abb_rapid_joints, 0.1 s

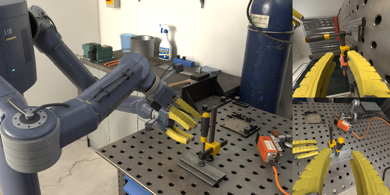R joints 73 40 -76 112 -163 81 24, 701 -134 205, 71 23 -67, 42 -90 13, 54. L joints 28 18 -40 92 -148 21 -100, 714 -9 76, 74 -66 -11, -9 6 -99, 36. Camera 653 -954 618, -10 91 -39, 99 11 0
T_ROB_R: MoveAbsJ [72.9,40.1,-76.1,112.4,-163.1,80.8,24.1], vmax, fine, tool0;
T_ROB_R: g_MoveTo 53.5;
T_ROB_L: MoveAbsJ [28.2,17.8,-40.5,91.7,-148.4,21.4,-99.9], vmax, fine, tool0;
T_ROB_L: g_MoveTo 35.8;

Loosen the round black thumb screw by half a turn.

T_ROB_R: MoveAbsJ [70.9,38.2,-74.2,107.3,-159.6,76.4,24.0], vmax, fine, tool0;
T_ROB_R: g_MoveTo 52.3;
T_ROB_L: MoveAbsJ [30.5,15.8,-43.9,84.1,-143.4,12.3,-104.0], vmax, fine, tool0;
T_ROB_L: g_MoveTo 34.4;
